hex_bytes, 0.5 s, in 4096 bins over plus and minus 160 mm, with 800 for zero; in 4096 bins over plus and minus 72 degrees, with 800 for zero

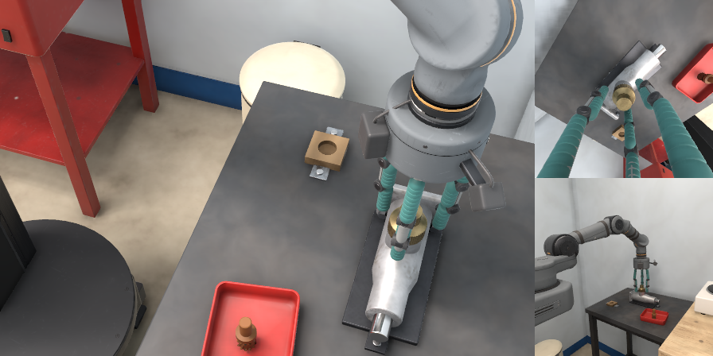R 157 697 467, -1 100 0, -37 0 -93, 62. Camera 792, 0 80 61, 100 0 0

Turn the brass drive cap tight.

7FD7F94367FE80680084E
